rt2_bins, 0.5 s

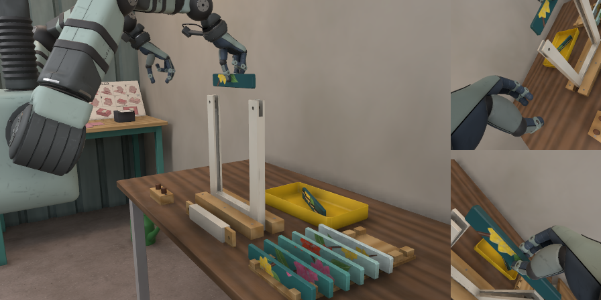R 555 6 392, 1 -1 -100, 100 0 1, 6, tips 12 29 105, 20 47 106, 5 47 106, -9 36 48. L 447 269 385, -1 0 -100, -94 34 1, 30, tips 13 -18 104, 20 -61 105, 5 -61 105, -8 -34 55. Base. Camera 20 -910 422, 47 86 -21, 87 -49 -3

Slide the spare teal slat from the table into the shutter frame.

0 127 126 118 129 128 128 255 128 128 128 128 128 128 128 128 128 128 128 128 128 128 128 128 128 128 159 128 128 128 128 128 128 128 128 128 128 128 128 128 128 128
